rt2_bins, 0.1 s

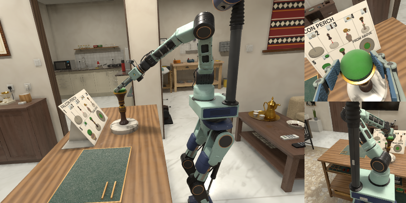R 570 -51 296, 77 -22 -61, -27 -96 0, 76. Camera 397 1028 525, -3 -95 -30, -100 5 -6

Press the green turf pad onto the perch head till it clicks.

0 128 128 128 128 128 128 141
